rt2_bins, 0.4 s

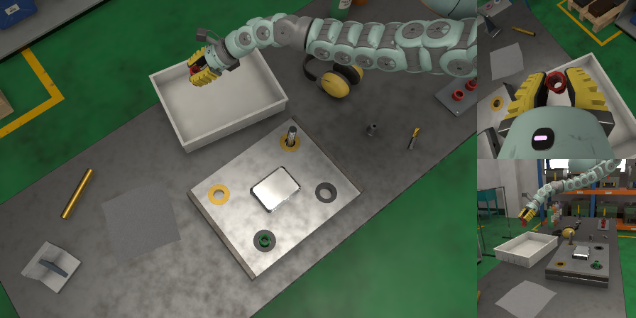R 173 -611 196, 23 -75 -62, -96 -29 -1, 25. Camera 785 -397 1159, -37 -7 -93, -13 99 -2

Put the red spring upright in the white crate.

0 128 128 101 128 128 128 239
